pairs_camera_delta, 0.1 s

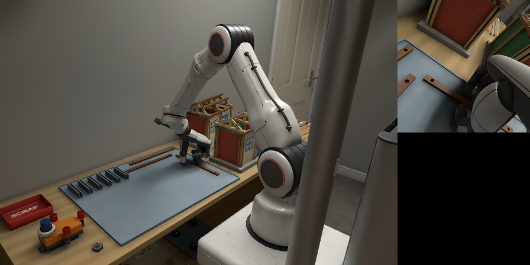R -29 138 1331, -4 93 36, 68 -24 69, 10, tips 25 44 155, 25 89 156, 9 61 105, -14 57 93, -30 56 85. Base. Camera 616, 4 -93 -36

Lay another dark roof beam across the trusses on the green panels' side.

position x=+0 y=+3 z=+0 rotation rx=+0.1 ry=+0.0 rz=-0.1 grip=+1 thumb thumb_x=+0 thumb_y=+0 thumb_z=+0 index index_x=+0 index_y=+0 index_z=+0 middle middle_x=+0 middle_y=+0 middle_z=+0 ring ring_x=+0 ring_y=+0 ring_z=-1 little little_x=+0 little_y=+0 little_z=+0 | base forward=+0 left=+0 turn_left=+0.0
